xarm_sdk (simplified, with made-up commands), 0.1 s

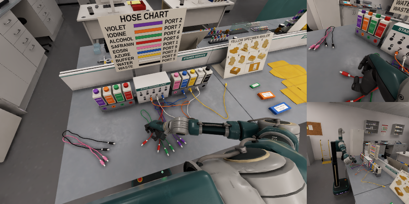R 315 -53 865, -21 40 -89, 89 45 -1, 13, tips 17 27 107, 18 67 107, 6 43 74, -10 40 66, -22 39 60. Base. Head -15 56. Camera 120 -23 1512, 54 -14 -83, -26 -97 0
arm.set_servo_cartesian([314.8, -53.0, 865.3, -179.4, -27.2, 116.4])
arm.set_gripper_position(111)
arm.move_thumb(17.2, 27.4, 106.7)
arm.move_index(17.6, 66.6, 107.3)
arm.move_middle(6.2, 43.2, 74.1)
arm.move_ring(-9.9, 40.0, 65.8)
arm.move_little(-21.6, 38.7, 59.6)
base.move(0.0, 0.0, 0.0)
head.move(-15.0, 56.1)

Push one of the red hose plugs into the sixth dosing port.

arm.set_servo_cartesian([311.9, -46.8, 861.1, -179.4, -27.2, 116.4])
arm.set_gripper_position(112)
arm.move_thumb(17.4, 27.2, 106.7)
arm.move_index(17.3, 67.2, 107.5)
arm.move_middle(6.2, 43.2, 74.2)
arm.move_ring(-9.9, 40.7, 66.5)
arm.move_little(-21.1, 38.8, 59.1)
base.move(0.2, 0.1, 0.0)
